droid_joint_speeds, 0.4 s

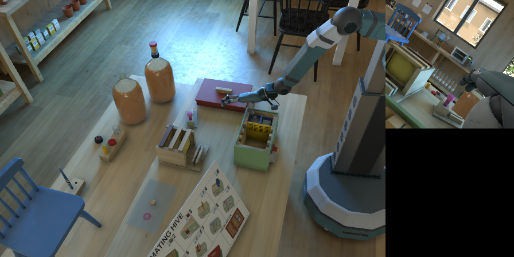R joints 82 68 86 -35 10, 181 -701 935, 17 -40 -90, -2 -91 41, 96, tips 14 -37 106, 21 130 107, 4 130 108. Torso joints 796. Base. Camera 1292 -601 2065, -65 -19 -74, -19 98 -8

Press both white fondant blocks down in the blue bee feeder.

[-0.01, -0.02, 0.00, 0.02, 0.00, 0.00, 0.002, 0.002, 0.002, 0.000, 0.000, 0.000, 0.000, 0.000, 0.000, 0.000, 0.000, 0.000, 0.000]
